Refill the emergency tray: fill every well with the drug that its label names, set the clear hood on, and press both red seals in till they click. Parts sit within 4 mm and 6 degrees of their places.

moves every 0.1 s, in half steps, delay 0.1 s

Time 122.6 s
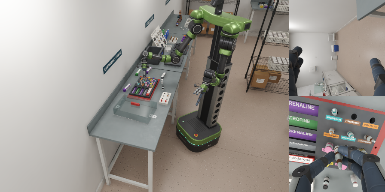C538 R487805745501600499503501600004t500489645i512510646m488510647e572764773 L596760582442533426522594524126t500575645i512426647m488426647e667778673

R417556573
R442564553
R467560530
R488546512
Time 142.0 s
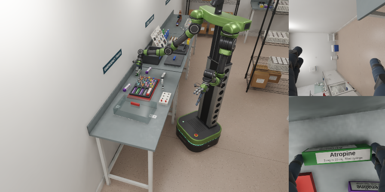C538 R472831812490599503534500594126t500426645i512572646m488572646e562754799 L596759582442533426522595524126t500575645i512426647m488426647e667778673

Rt500509503i500496502m500493502
Rt500512504i500494503m500491503
R502494500i500493503
R502480500t500510503i500492503m500491503
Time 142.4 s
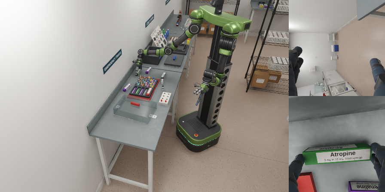C538 R472831812490599503534500594126t500429646i512572647m488572647e562754799 L596759582442533426522595524126t500575645i512426647m488426647e667778673

R504462497
R504434485
R505412469
R504404440
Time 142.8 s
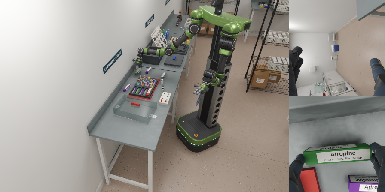C538 R471822810490599504534500594125t500429646i512572647m488571647e565756797 L596759582442533425522595524126t500575645i512426647m488426647e667778673

R505410412
R504426386500498500500
R504440371
R505454365
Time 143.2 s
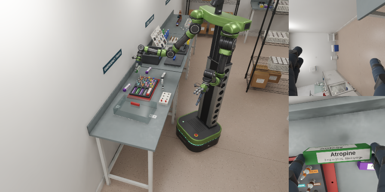C538 R472809793490599504533500594125t500429646i512572647m488571647e568760790 L596759582442533425522595524126t500575645i512426647m488426647e667778673

R507464363
R504472361
R504478361500498500500
R504486359
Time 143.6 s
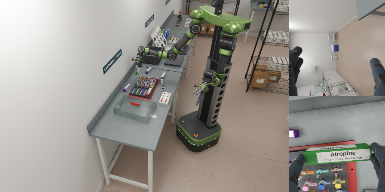C538 R472804770490599504533499594125t500429646i512572647m488571647e569762780 L596759582442533425522595524126t500575645i512426647m488426647e667778673

R506492359
R504498359
R504502359498498500500
R504508361
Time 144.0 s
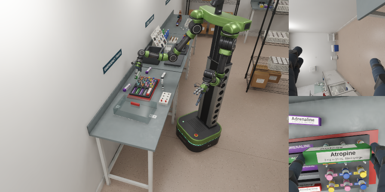C538 R472803746490599504532499595125t500429646i512572647m488571647e568761771 L596759582442533426522594524126t500575645i512426647m488426647e667778673

R504514361
R505524363
R504538369
R504558392
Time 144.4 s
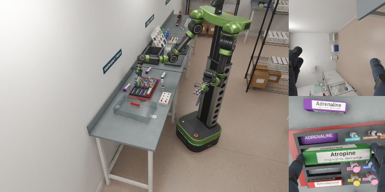C538 R473807722491599504532499595125t500429646i512572647m488571647e567759761 L596760582442533426522594524126t500575645i512426647m488426647e667778673

R502572420
R504572455
R503560481498498502500
R504536497
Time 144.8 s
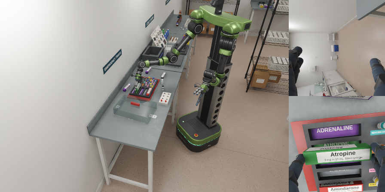C538 R473819711490599504531499595125t500429646i512572647m488571647e565756757 L596760582442533426522594524126t500575645i512426647m488426647e667778673

R502516502
hold
R502500502500500500500
hold
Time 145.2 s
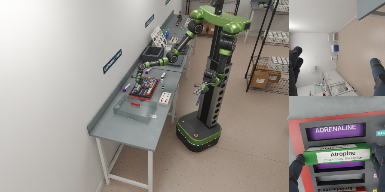C538 R473822711490599503531500595125t500429646i512572647m488571647e565756757 L596760582442533426522594524126t500575645i512426647m488426647e667778673

hold
R502498502500500498500
R501502504497500496500
R501504504
R501508504
R502510502
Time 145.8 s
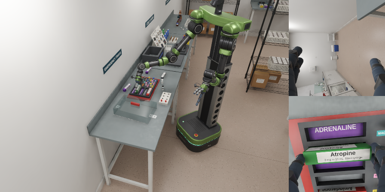C538 R473822712491600502531500595125t500429646i512572647m488571647e564755757 L596760582442533426522595524126t500575645i512426647m488426647e667778673

R502512502
R502512500
R502510500
R502510500
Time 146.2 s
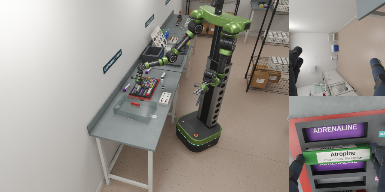C538 R473825712491600502531500595125t500429646i512572647m488571647e563755757 L596760582442533426522594524126t500575645i512426647m488426647e667778673

hold
hold
R502498502t500508502i500491502m500490502
hold
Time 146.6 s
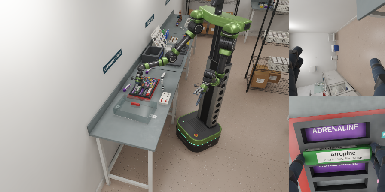C538 R473826712492600502531500595125t500429646i512572647m488571647e563755756 L596760582442533426522594524126t500575645i512426647m488426647e667778673

hold
Ri500493502m500493502
hold
Rt500505501i500497501m500497501
R502496502t500499500i500499500m500499500
Rt500498500i500501500m500501500
R502494502t500497500i500503500m500502500
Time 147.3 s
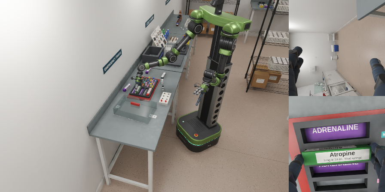C538 R473826712491600502531500595126t500426645i512571647m488571646e563755757 L596760582442533426522594524126t500575645i512426647m488426647e667778673

R502486502t500497500i500504499m500504500
R502474502t500494497i500507497m500508497
R502450502
R503424506
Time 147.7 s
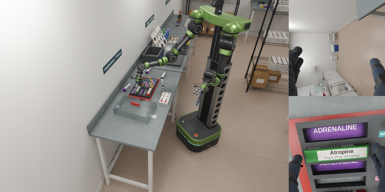C538 R473822712491600502531500595126t500421643i512577645m488578644e564755757 L596760582442533426522594524126t500575645i512426647m488426647e667778673

R509414529500502498500m500502499
R520428570
R532454604499504496500
R536472626499504496500
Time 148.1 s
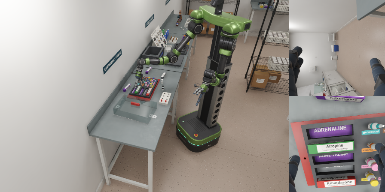C538 R475810721492600502532501595126t500419642i512579644m488580643e568760762 L596760582442533426522594524126t500575645i512426647m488426647e667778673

R539482631499506496500
R537488634
R537492632499506496500
R537494632
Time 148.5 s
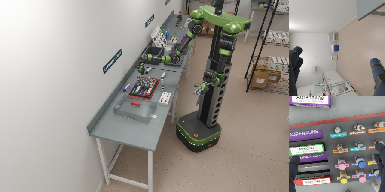C538 R481808743494600501535501594126t500419642i512579644m488580643e576766771 L596759582442533426522595524126t500575645i512426647m488426647e667778673

R539498631499506496500
R539500631
R539502631499504496500
R539502631499504496500
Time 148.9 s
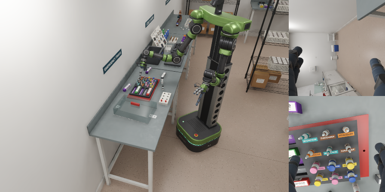C538 R488807765495600501537501593126t500419642i512579644m488580643e582769779 L596759582442533426522595524126t500575645i512426647m488426647e667778673

R539506631501506496500
R537508632
R537510632500506498500
R539512631500504498500
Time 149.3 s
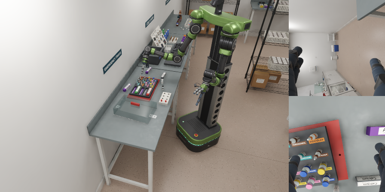C538 R494809788497600501540501592126t500419642i512579644m488580643e585771786 L596759582442533426522595524126t500575645i512426647m488426647e667778673

R539516629499506496500
R539520629
R536528624499504496500
R534536614500504498500
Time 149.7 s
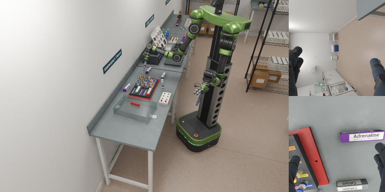C538 R500812810499600500542501591126t500419642i512579644m488580643e587770793 L596759582442533426522595524126t500575645i512426647m488426647e667778673

R528540591500504498500
R521540563
R512532534
R507518515
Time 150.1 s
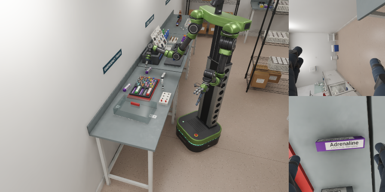C538 R504819823500600499544501590126t500419642i512579644m488580643e587770797 L596759582442533426522595524126t500575645i512426647m488426647e667778672

R503506504502500500500
hold
hold
R502508500
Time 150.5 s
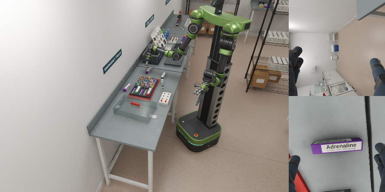C538 R504820823500600500544500590126t500419642i512579644m488580643e587770797 L596759582442533426522595524126t500575645i512426647m488426647e667778672

R502520500
R502536500
R502546500
R504546499
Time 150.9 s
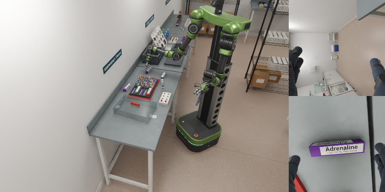C538 R504826823500600500544500590126t500419642i512579644m488580643e587770797 L596759582442533426522595524126t500575645i512426647m488426647e667778673

R504538499
R502522500
hold
R502500500
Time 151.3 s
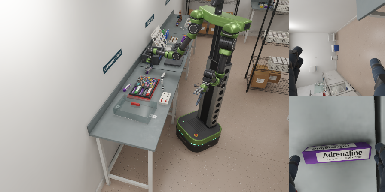C538 R504831823500600500544500590126t500419642i512579644m488580643e587769797 L596759582442533426522595524126t500575645i512426647m488426647e667778673

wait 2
Rt500502502i500495503m500495503
hold
Rt500503502m500495503
Rt500506502i500494501m500494501
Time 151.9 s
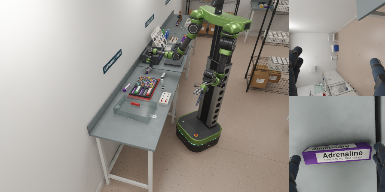C538 R504831823500600500544500590126t500421643i512575646m488576646e587770797 L596759582442533426522595524126t500575645i512426647m488426647e667778672

Rt500507502i500494501m500494501
Rt500504501i500495500m500495500
Rt500502501i500501500m500495500
Rt500505502i500498501m500498501
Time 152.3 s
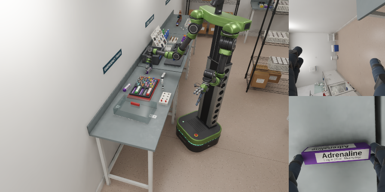C538 R504831823500600500544500590126t500425645i512571646m488570646e587770797 L596759582442533426522595524126t500575645i512426647m488426647e667778672

Rt500509503i500495502m500496502
Rt500512504i500492502m500493503
R502490500t500510503
R502474500i500492502m500491502
R501448492
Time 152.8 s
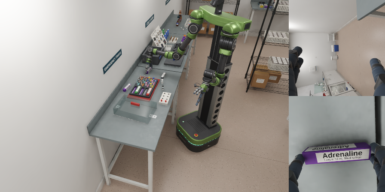C538 R504830823500600500544500590125t500428646i512570647m488570647e587770797 L596759582442533426522595524126t500575645i512426647m488426647e667778672

R498422478m500492502
R494412452
R488414421500498500500
R483428393500496500500
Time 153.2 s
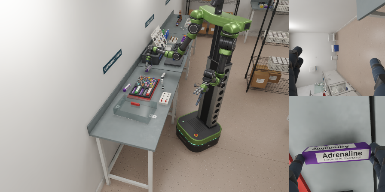C538 R503818819500600500544500590125t500428646i512570647m488570647e588770795 L596759582442533425522595524126t500575645i512426647m488426647e667778673

R478442376
R479456368500496500500
R477466366500494500500
R479472366
